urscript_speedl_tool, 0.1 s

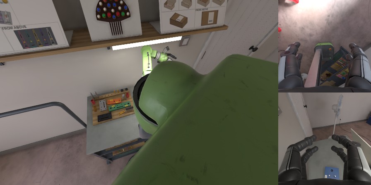R 289 495 709, 92 38 5, 5 0 -100, 39, tips 18 -28 147, 18 27 147, -18 27 147, -18 -27 147. L -299 600 -563, 0 100 0, -82 0 58, 126, tips 18 74 147, 18 -74 147, -18 -74 147, -18 74 147. Base. Head -60 52. Camera 1659, 0 78 62, 100 0 0

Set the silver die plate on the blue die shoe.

speedl(in_tool([-0.204, 0.036, -0.125, 0.12, -0.51, -0.04]), a=5) # right
rq_move(111) # right
set_thumb([0.000, -0.054, 0.000]) # right
set_index([0.000, 0.057, 0.001]) # right
set_middle([0.000, 0.056, 0.001]) # right
set_ring([0.000, -0.054, 0.001]) # right
speedl(in_tool([0.004, 0.001, 0.002, 0.00, 0.00, 0.00]), a=5) # left
rq_move(0) # left
set_thumb([0.000, 0.000, 0.000]) # left
set_index([0.000, 0.000, 0.000]) # left
set_middle([0.000, 0.000, 0.000]) # left
set_ring([0.000, 0.000, 0.000]) # left
set_base([0.000, 0.000, 0.00])
set_head([0.00, 0.00])
